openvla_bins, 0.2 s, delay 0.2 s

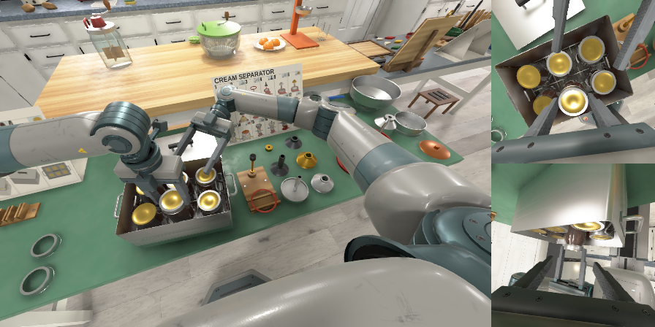R -160 1 547, -40 85 -33, 91 33 -26, 100. L -205 99 519, 0 61 79, 100 2 -2, 73. Base. Camera 652, 0 -61 -79

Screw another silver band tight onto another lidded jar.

128 128 128 128 128 128 199 128 134 135 128 104 96 126 128 128 128
